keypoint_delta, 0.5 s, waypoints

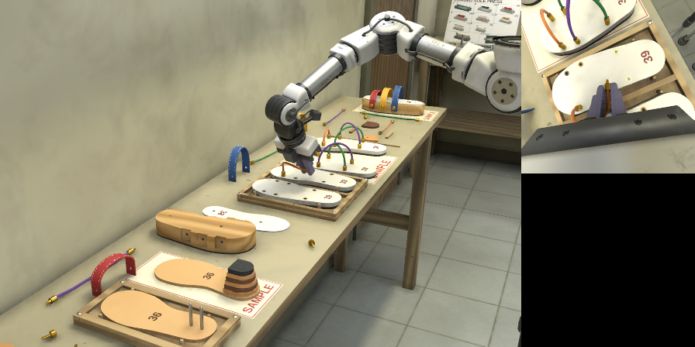R 127 597 1528, 33 85 41, 77 0 -64, 11. Base. Camera 659, 0 37 93, 100 0 0

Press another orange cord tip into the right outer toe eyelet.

R526455587435536407419536421 B500500500
